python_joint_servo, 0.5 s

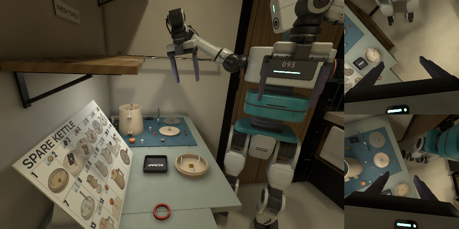R joints 10 116 2 105 132 -104 16, 281 -414 1145, -22 18 -96, 0 98 19, 88. L joints 110 3 -84 74 -72 102 -106, 439 -37 1137, 0 0 -100, 0 100 0, 128. Torso joints 395. Base. Camera 1043 -163 1261, -86 -36 -35, -40 91 5
right.servo_j([0.174, 2.024, 0.040, 1.838, 2.306, -1.824, 0.278])
right.gripper.move(0.088)
left.servo_j([1.926, 0.057, -1.470, 1.300, -1.255, 1.775, -1.848])
left.gripper.move(0.128)
torso.move(0.395)
base.move(0.000, 0.000, 0.000)

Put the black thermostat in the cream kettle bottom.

right.servo_j([0.526, 2.068, -0.695, 1.975, 2.223, -1.572, 0.348])
right.gripper.move(0.044)
left.servo_j([1.926, 0.055, -1.470, 1.296, -1.255, 1.776, -1.849])
